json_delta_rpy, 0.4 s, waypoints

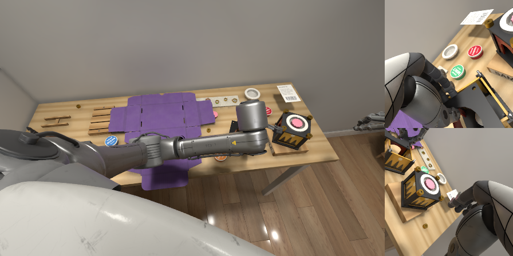R 584 -375 1045, 25 -6 -97, 56 82 9, 104, tips 9 -10 133, 25 112 135, 7 113 135, -11 113 131. L 572 -1 933, 4 1 -100, -99 -11 -4, 14, tips 16 -34 134, 26 -64 135, 7 -64 135, -11 -46 60. Base. Head 24 56. Camera 120 26 1511, 51 23 -83, 40 -92 0

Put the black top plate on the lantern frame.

{"right": {"position": {"x": 0.1, "y": -0.1, "z": -0.1}, "index": {"index_x": 0.0, "index_y": -0.1, "index_z": 0.0}, "ring": {"ring_x": 0.0, "ring_y": -0.1, "ring_z": 0.0}}, "left": {"position": {"x": 29.5, "y": -10.6, "z": -8.0}, "rotation": {"roll": -1.1, "pitch": -0.5, "yaw": 0.0}, "grip": 0.00, "thumb": {"thumb_x": 0.0, "thumb_y": -29.0, "thumb_z": -12.0}, "index": {"index_x": -2.8, "index_y": 13.2, "index_z": -4.9}, "middle": {"middle_x": -0.9, "middle_y": 13.5, "middle_z": -6.1}, "ring": {"ring_x": 0.0, "ring_y": 0.8, "ring_z": 0.6}}, "head": {"pan": -0.1, "tilt": 0.0}}
